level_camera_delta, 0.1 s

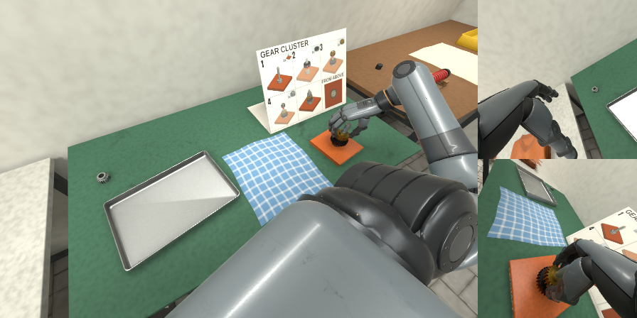R 369 485 474, 0 100 1, -98 -1 21, 40, tips 17 18 123, 26 74 124, 6 75 124, -15 69 121. L -442 244 89, 0 100 0, 65 0 -76, 96, tips 17 13 122, 29 -106 123, 6 -107 125, -18 -107 121. Base. Camera 1378, 0 80 60, 100 0 0

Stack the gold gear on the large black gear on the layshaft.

R501501500500500500502t499499500i500502500m500502500r500501500 L500500501 B500500500
